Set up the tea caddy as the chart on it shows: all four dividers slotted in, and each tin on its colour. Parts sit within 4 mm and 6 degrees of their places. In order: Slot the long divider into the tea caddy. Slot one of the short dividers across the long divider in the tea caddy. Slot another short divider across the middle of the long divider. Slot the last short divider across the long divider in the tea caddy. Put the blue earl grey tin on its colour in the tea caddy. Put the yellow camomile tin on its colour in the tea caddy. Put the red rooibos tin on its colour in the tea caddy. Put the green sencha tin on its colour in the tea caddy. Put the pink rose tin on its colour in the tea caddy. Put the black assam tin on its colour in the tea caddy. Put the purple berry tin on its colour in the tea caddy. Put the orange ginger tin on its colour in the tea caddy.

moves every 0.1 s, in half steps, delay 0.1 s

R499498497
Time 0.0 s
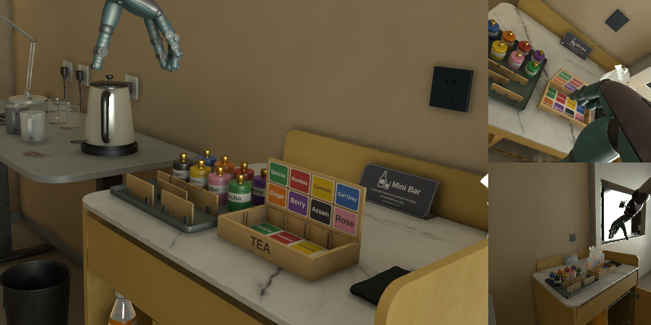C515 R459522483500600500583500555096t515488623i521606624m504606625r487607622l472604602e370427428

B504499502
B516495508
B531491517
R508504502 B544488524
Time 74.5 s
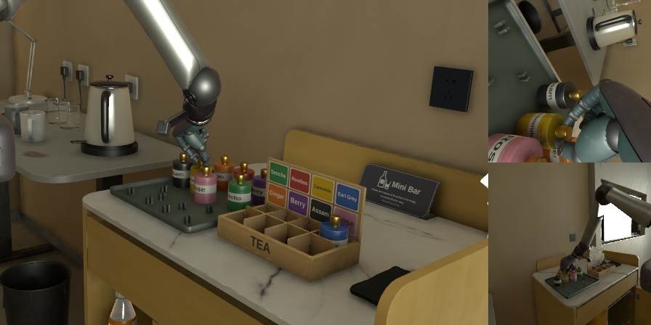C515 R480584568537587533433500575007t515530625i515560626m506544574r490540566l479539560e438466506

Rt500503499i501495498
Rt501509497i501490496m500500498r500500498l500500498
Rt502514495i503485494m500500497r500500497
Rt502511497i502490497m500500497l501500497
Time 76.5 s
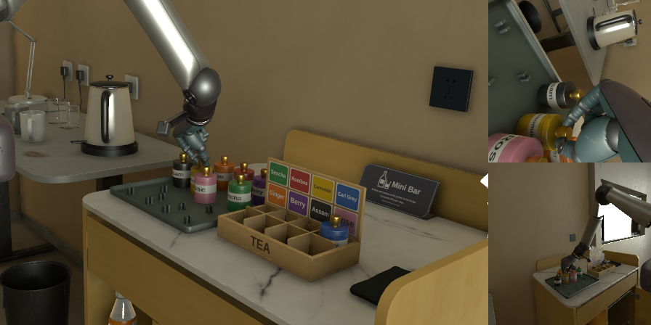C515 R481582568537587533433500575007t515530625i516559626m507544567r490540560l480538554e436464505

R500374493
R507370476
R519382450
R533422417
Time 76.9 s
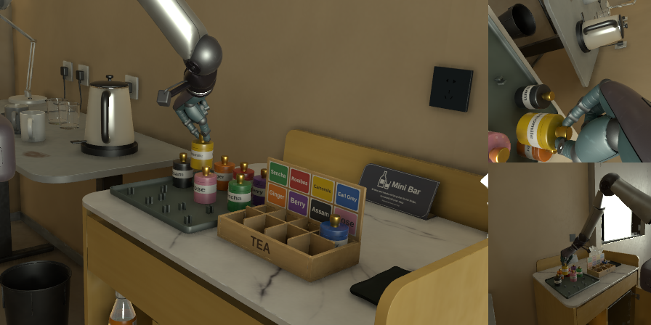C515 R481566567537587533433500575007t515530625i516559626m507544567r490540560l480538554e431455500

R545464388
R551496368
R553510362
R554514360
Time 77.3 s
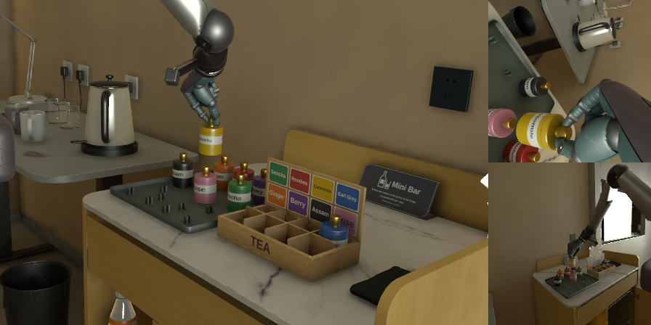C515 R488557550537587533433500575007t516530625i516559626m507544567r490540560l480538554e433448491

R555516359
R556516360
R560516362
R571516370497500501500
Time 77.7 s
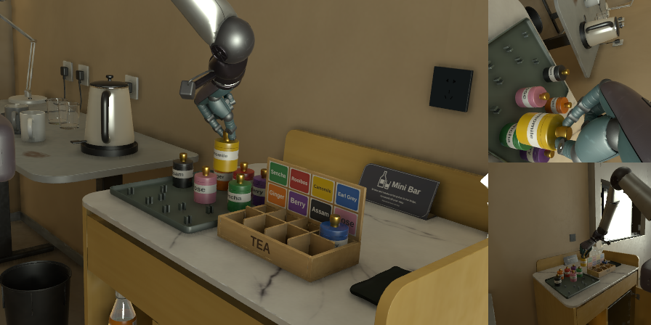C515 R497560528537587533433500575007t516530625i516559626m507544567r490540560l480538554e440449485

R584516380
R599516390
R609516400
R615516406500502500500
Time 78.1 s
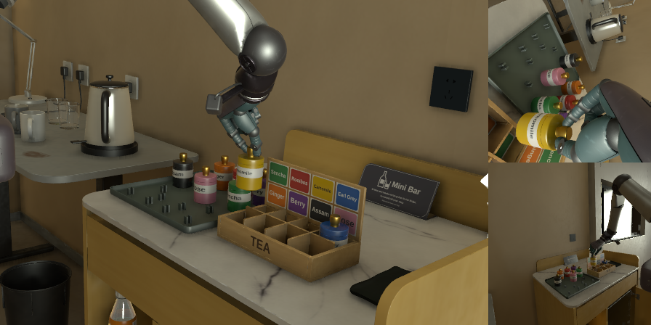C515 R511563509537587533433501574007t516530625i516559626m507544567r490540560l480538554e452456480

R614518410
R598524424
R577530438
R547524461
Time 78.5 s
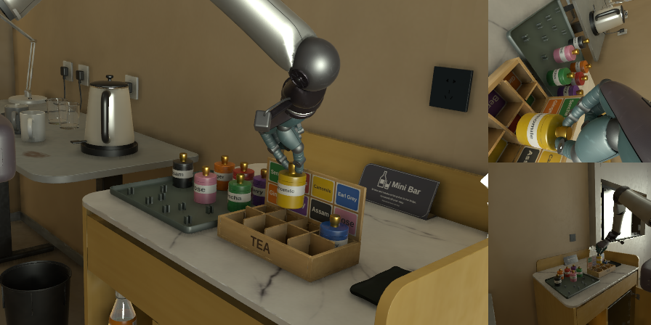C515 R527565497537587532434500575007t516530625i516559626m507544567r490540560l480538554e462464476

R523514479
hold
hold
hold
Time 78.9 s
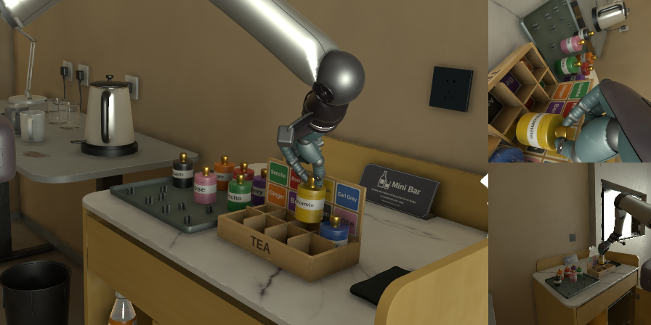C515 R534569492537587532434500575007t516530625i516559626m507544567r490540560l480538554e466470473

hold
hold
R496498502
hold
hold
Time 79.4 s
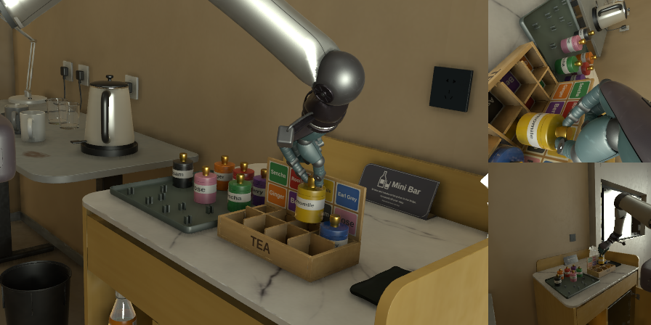C515 R533569493537587532434500575007t516530625i516559626m507544567r490540560l480538554e466470473

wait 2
R499504502499498497500
R499512502498498496500
R501522503498498496500
R499530502
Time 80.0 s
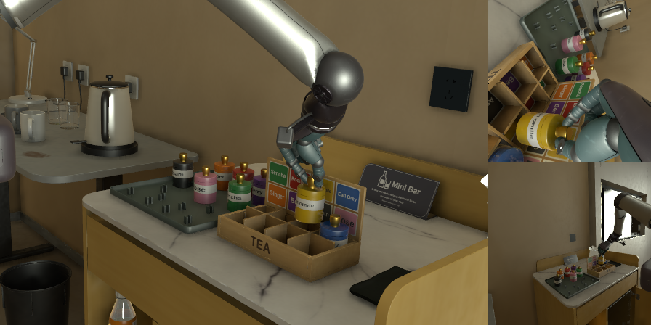C515 R534570493538587532433502575007t516530625i516559626m507544567r490540560l480538554e467470474

R500540500
R498548499
R498548499
R498544499
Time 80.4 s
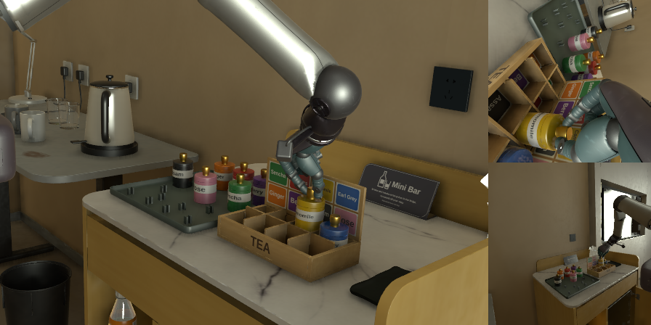C515 R534575493538587532433502574007t516530625i516559626m507544567r490540560l480538554e468473474

R498534499
R498524499
hold
hold
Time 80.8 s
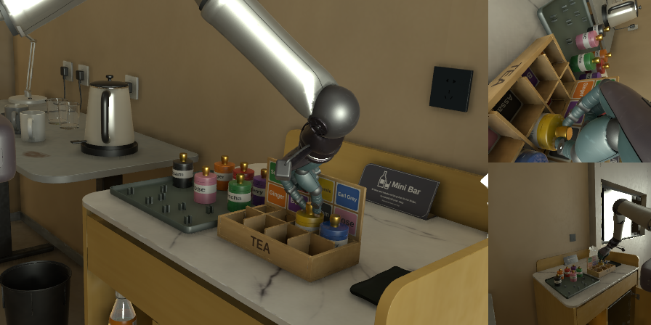C515 R534582493538587532433502574007t516530625i516559626m507544567r490540560l480538554e470477474

hold
hold
Rt500503499i500497499
Rt501500500i500499500
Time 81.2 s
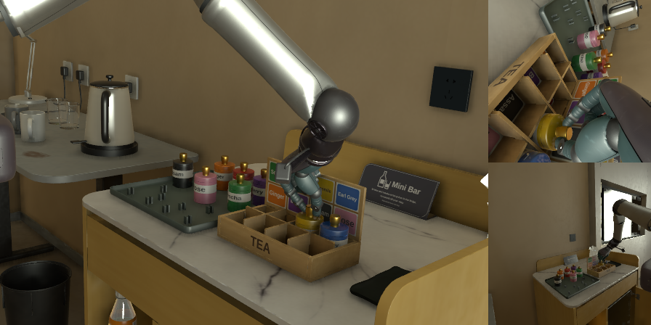C515 R534582493539587532433503574007t516530625i516559626m507544567r490540560l480538554e471478474

R498494499t500498500i500502500
R494488501t500496500i500504500
R482466510t499490500i499513500m500500502r500500502l500500501
R461446522t499490500i499514500m500499503r500500503l500500503
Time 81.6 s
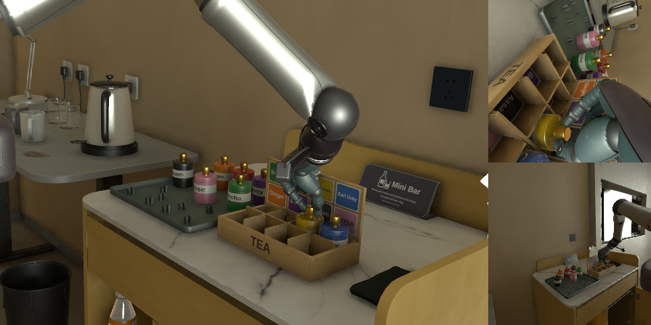C515 R533581494539587532433502574014t515525625i516564626m507544567r491540560l479538555e470476475

R431444543t500494500m500498504r500501503
R402456562t500499500m500499504r499501503
R387474581i500501500m500501504r500500502l500500501
R386486597502500501500r500500502l500500501
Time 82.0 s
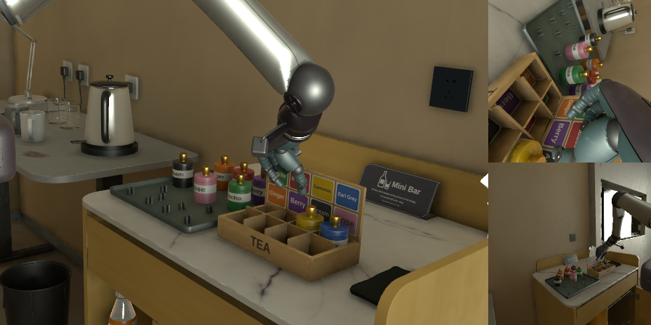C515 R523574500539586532433503574024t515519625i515574626m507542572r490540564l479538557e463468478

R402492613r500500502
R421496627l500501501
R446496640501500503500
R466498646l500501501
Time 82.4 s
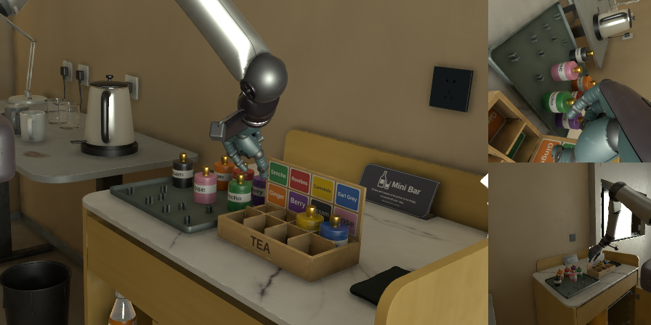C515 R507573521538587532433502575025t515520625i515574626m507544574r490540566l479539559e451459487

R484496652502500501500
R491498652
R497498654
R497500649503500499500
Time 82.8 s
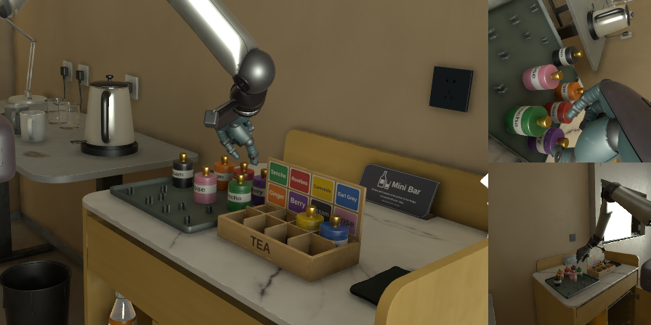C515 R505573543538587532433501574025t515520625i515574626m507544574r490540566l479539559e447461494

R498508633
R498516609
R497514570502500501500
R499508535
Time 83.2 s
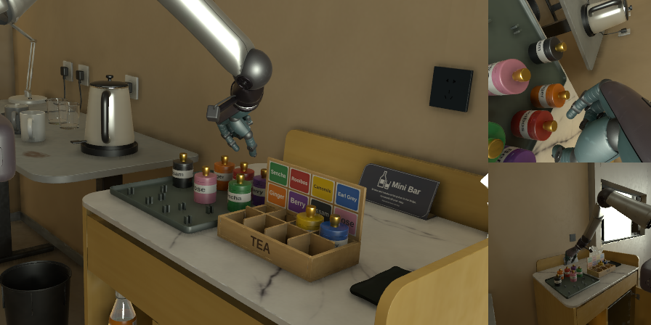C515 R504574563538587533433501574025t515520625i515574626m507544574r490540566l479539559e445468502

hold
hold
hold
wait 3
R502498494
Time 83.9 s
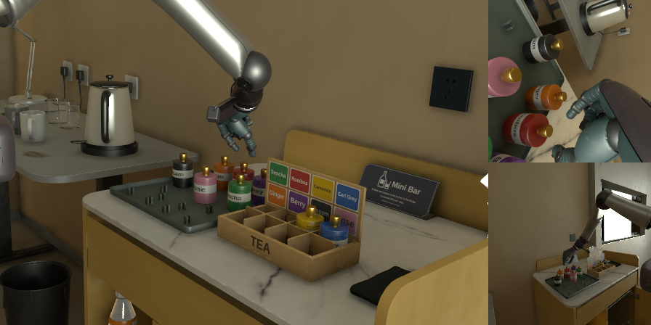C515 R504575566537587533433500574025t515520625i515574626m507544574r490540566l479539559e445470504

hold
hold
hold
hold
R501514498t500506500i500493500
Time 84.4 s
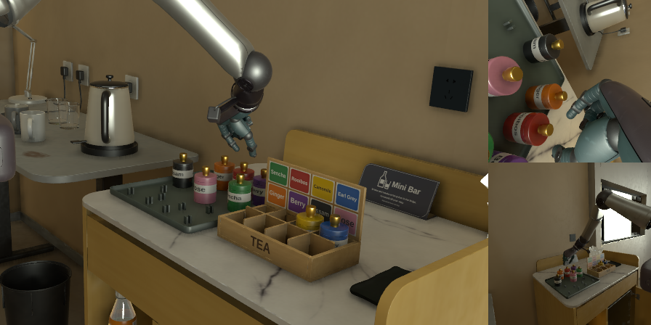C515 R505575566537587533433500574025t515520625i515574626m507544574r490540566l479539559e446470504

R501530498
R501542498t500506500i500493500
R501542498t500505500i501493500
R501534498t500505500i501493500
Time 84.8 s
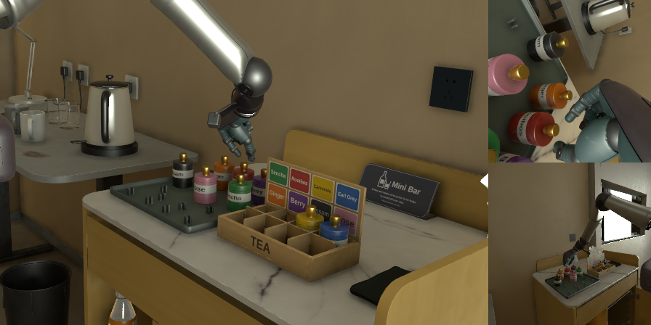C515 R505580566537587533433500574015t515526625i515567626m507544574r490540566l479539559e447474505

R499524497t500505500i501493500
Rt499505500i500493500
R499506497t500505500
Rt500504499i500495498
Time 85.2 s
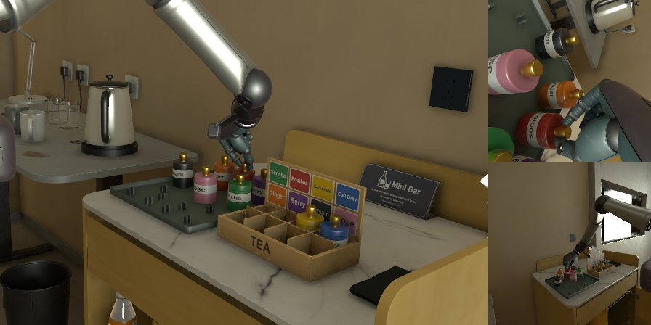C515 R505583566537587533433500574007t515530625i516561626m507544574r490540566l479539559e448476505

Rt502509497i502490496m500500498r500500498l500500498
Rt502515495i503485494m500500497r500500497l501500497
Rt502515495
Rt502515495i502485495m500500497r500500497l501501497
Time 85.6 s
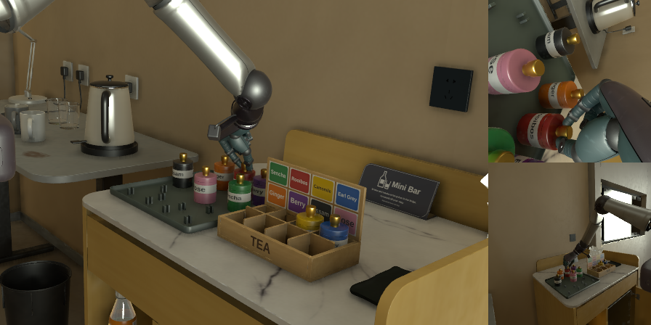C515 R505584566537587533433500574005t515531625i516559626m507544572r490540564l479539558e448476505

Rm500500497r500500497
Rm500500497l500500498
Rm500500497r500500497l500500498
Rl501498500
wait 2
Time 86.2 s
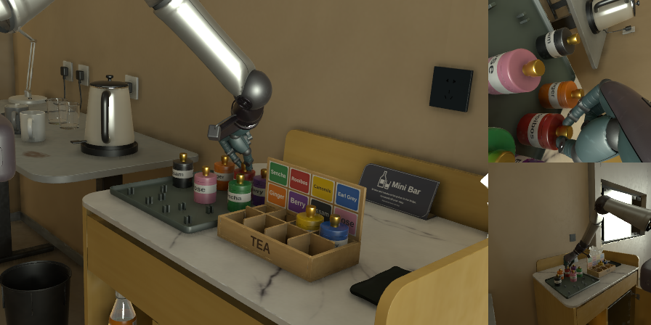C515 R505584566537587533433500574005t515532624i516559626m507544567r490540559l480538554e449476505

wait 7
R498470499
R498440496
R497404486
R494386470e468424465
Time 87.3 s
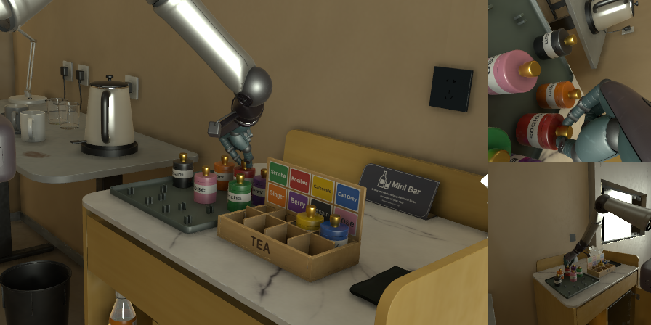C515 R505581566537587533433500574005t515532624i516559626m507544567r490540559l480538554e447474505

R489390440
R485410411
R479442386
R477472372
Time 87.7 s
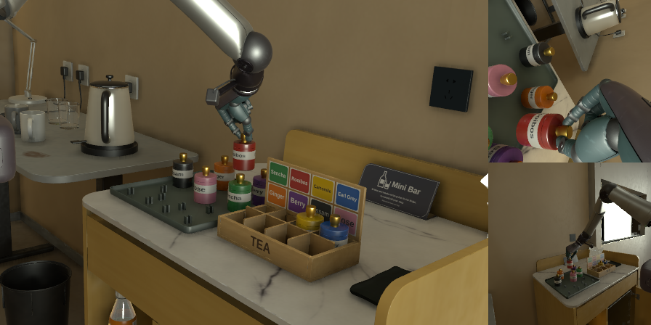C515 R503563557538587533433500575005t515532624i516559626m507544567r490540559l480538554e441458496

R479494364
R486506361
R501512360
R518514363
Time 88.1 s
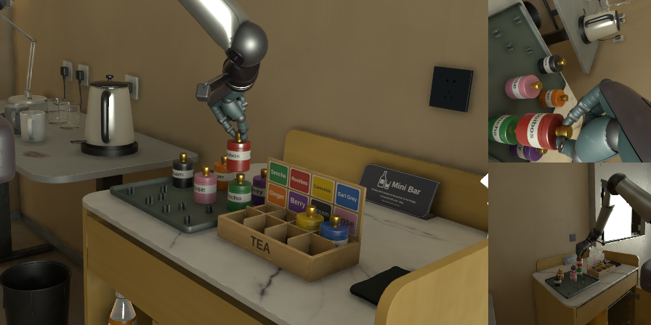C515 R501562535538587533433500575005t515532624i516559626m507544567r490540559l480538554e442452488

R546514372
R570514383
R588514395
R598516406497500501500
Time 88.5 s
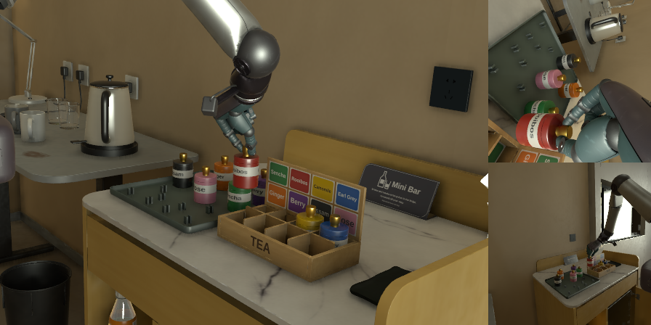C515 R508564516537587533433500574005t515532624i516559626m507544567r490540559l480538554e450456482

R589522422
R572526442
R546522463
hold
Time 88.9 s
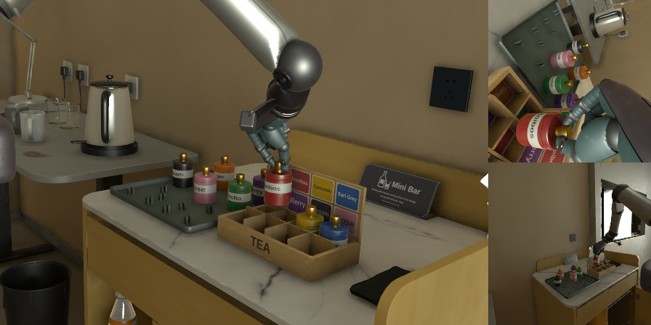C515 R521567505537587532433501574005t515532624i516559626m507544567r490540559l480538554e458462479

hold
R499500497
hold
hold
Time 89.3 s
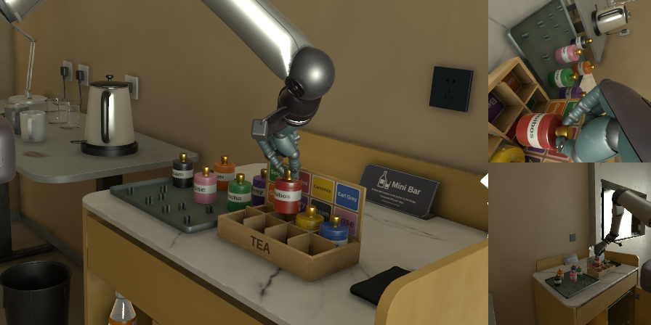C515 R524569502537587532433501574005t515532624i516559626m507544567r490540559l480538554e460465478

hold
hold
R496498502
hold
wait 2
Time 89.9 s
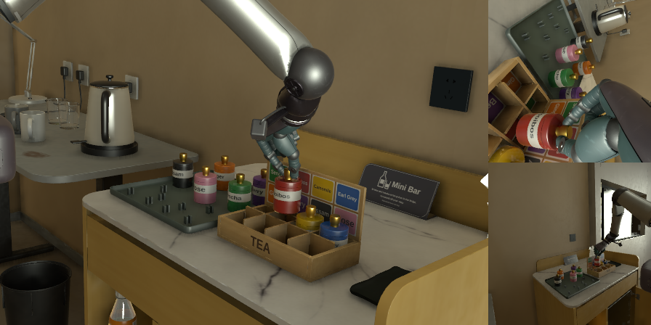C515 R524569503537587532433501574005t515532624i516559626m507544567r490540559l480538554e460464478

hold
R500504500504494501500
R502512501506490502500
R504522501504490501500
R503530499
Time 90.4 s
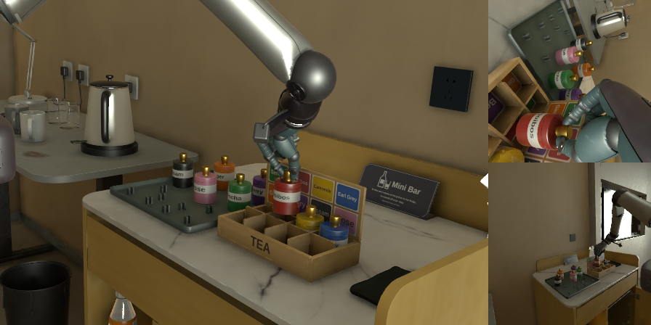C515 R524570503535587535431499572005t515532624i516559626m507544567r490540559l480538554e462467478

R500540500
R498546499
R498548499
R498544499
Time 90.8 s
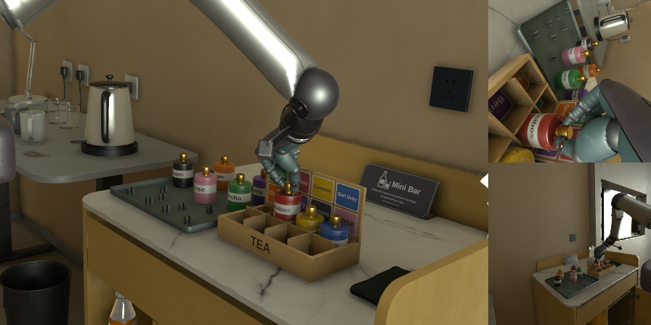C515 R525577503535586536430499571005t515532624i516559626m507544567r490540559l480538554e465471478

R498534499
R498524499
hold
hold
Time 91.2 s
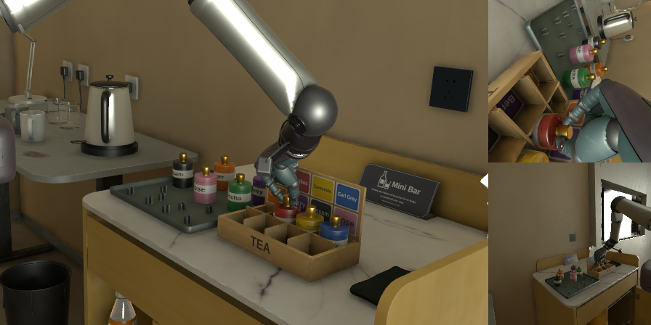C515 R525582503535586536430499571005t515532624i516559626m507544567r490540559l480538554e467474478

hold
hold
Rt501511497i502489497l499500500
Rt500504499i500496499l499500500
R498494499t500499500i500501500l501500500
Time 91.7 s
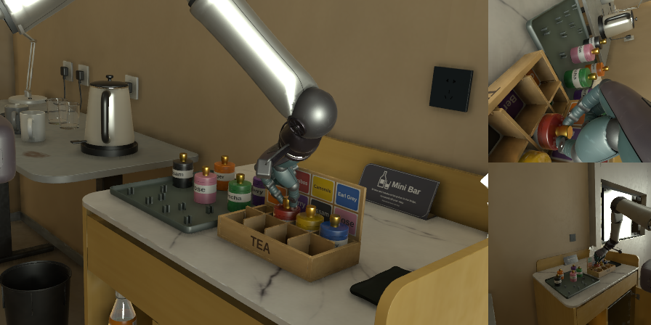C515 R525583503535586536430499571005t515532624i516560626m507544567r490540559l479538554e467475478

R497488501t500497500i500503500l501500500
R488466511t500495500i499505500
R474446526t500486500i499515499m500500502r500500502l500500502
R449444552500502500500t500489500i500512499
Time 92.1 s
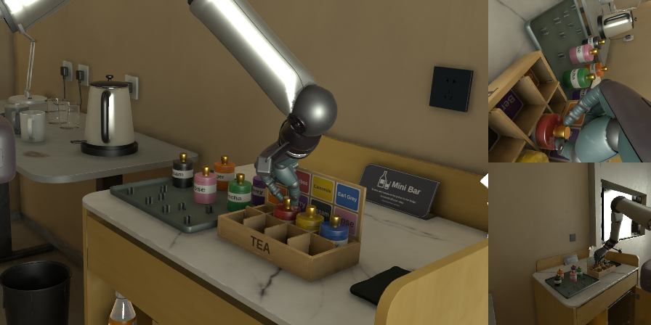C515 R524580504535586536430499571012t515527624i515564626m507544567r490540559l479538554e465471479

R427454579t500494500i500507499r500501504l500501504
R414472601500504500500m499499505r500500504
R414484616500504500500t500501500r500500504l500501503
R426490626498506499500m500500504
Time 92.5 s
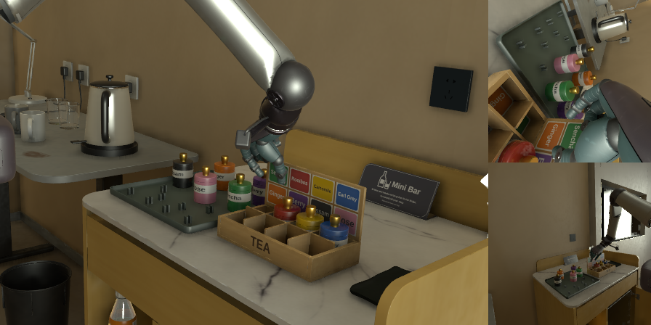C515 R513573517536586536431499572025t515519624i515574625m506543571r491540564l479539558e455462485

R440496631498506499500r500500502
R458506618
R471516596500504500500m500500501
R485516559
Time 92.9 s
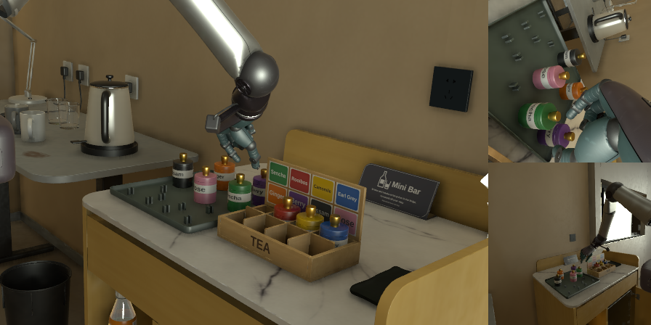C515 R505573534537587534433500574024t515520624i515574625m507544574r491540566l479539560e449461491

R492510531
hold
hold
hold
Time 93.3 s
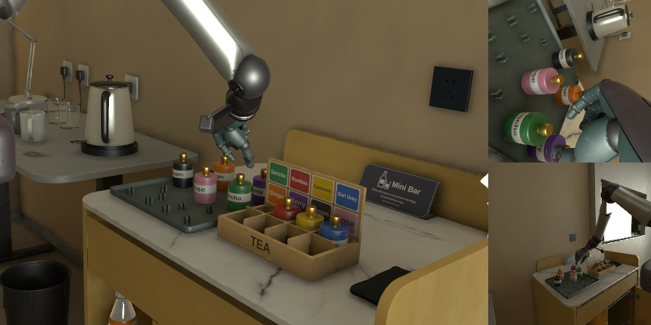C515 R503575542537587533434500575024t515520624i515574625m506543574r491540566l479539560e447462494

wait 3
R501498496
hold
hold
R499514497t500505500i500496500
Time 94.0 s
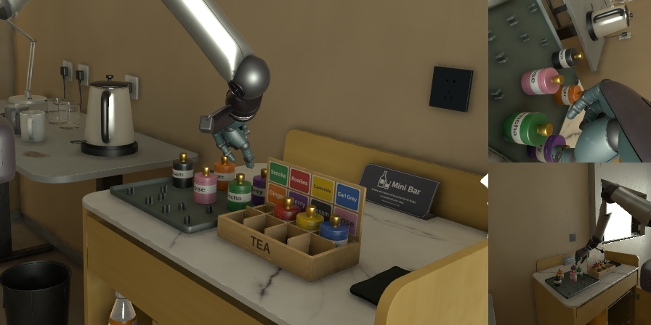C515 R503575542537587533433500575024t515520624i515574625m506543574r491540566l479539560e448462494

R501530498
R501542498t500505500i500496500
R501542498t500504500i500496500
R499534497t500504500i500496500
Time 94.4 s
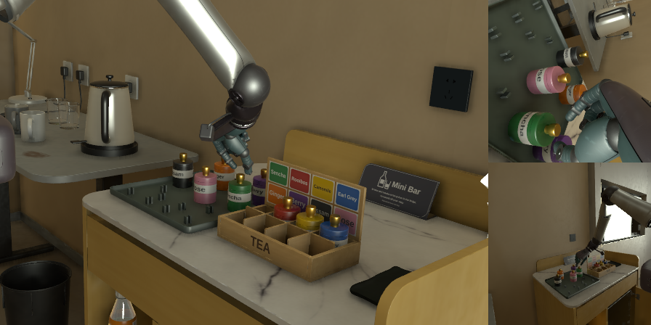C515 R503580542537587533433500575017t515525624i515570625m506543574r491540566l479539560e449465495

R499524497t500504500i500496500
R499514497t500504500i500496500
Rt500504500i500496500
Rt499504500i500496500
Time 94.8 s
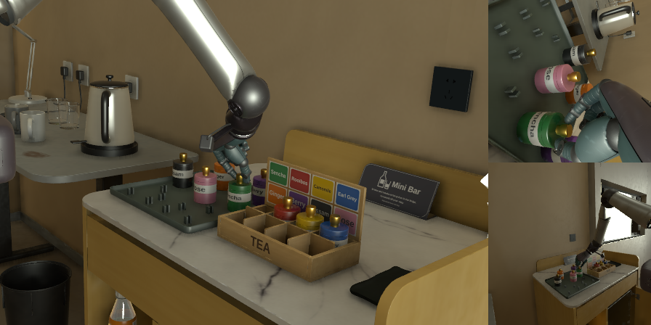C515 R503584542537587533434500575010t515529624i515565625m506543574r491540566l479539560e451468496

Rt499504500i500496500
Rt500504500i501495500
Rt500502499i500498499
Rt501507498i501493498m500500498r500500499l500500499
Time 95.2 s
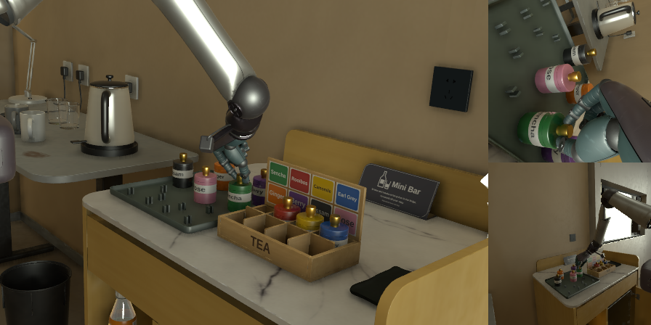C515 R503584542537587533434500575006t515532625i515562626m506543574r491540566l479539560e451468496

Rt502512496i502488496m500500497r500500497l501500497
Rt501514496i502487496
Rt501514496i502487496m500500497r500500497
Rm500500497r499500498l501499498
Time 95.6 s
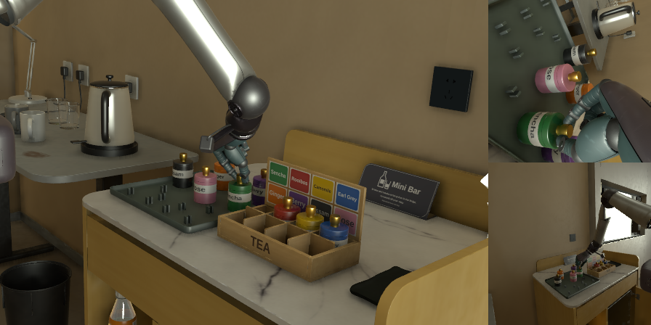C515 R503584542537587533434500575004t515533624i516561625m507544571r491540563l479539557e451468496

hold
Rl501499498
hold
hold
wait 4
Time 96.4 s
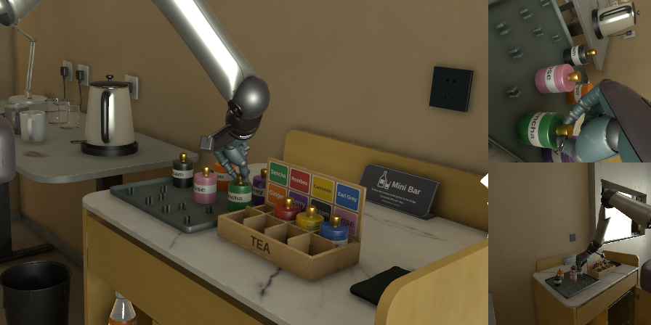C515 R503584542537587533433500575004t515533624i516561625m507544569r490540562l480538555e451468496

hold
R500474493
R501448484
R506426458500502500500
R507422431500504500500
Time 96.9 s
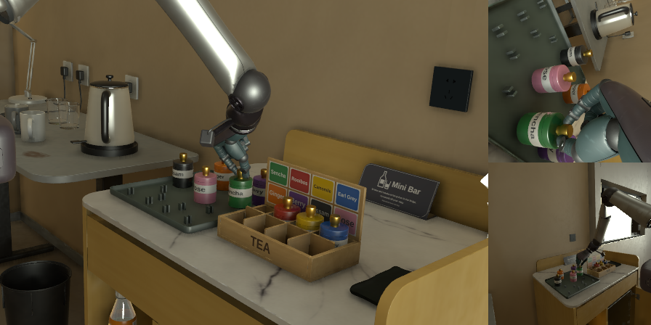C515 R503580541537587533433500575004t515533624i516561625m507544569r490540562l480538555e450466495

R513434403
R519450391502504501500
R532464387501504503500
R544472393501504503500
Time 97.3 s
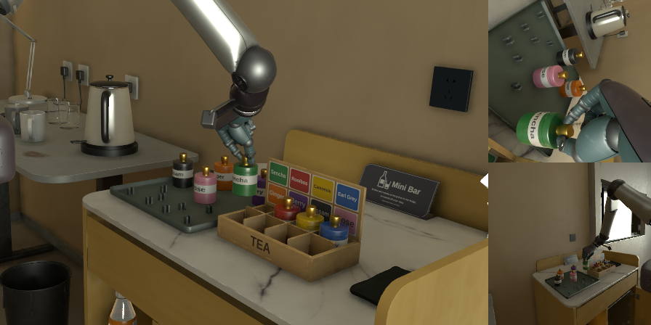C515 R506569526538586533435500576004t515533624i516561625m507544569r490540562l480538555e448458489

R549490418499504502500
R548504445500504500500
R533512472
R519508486
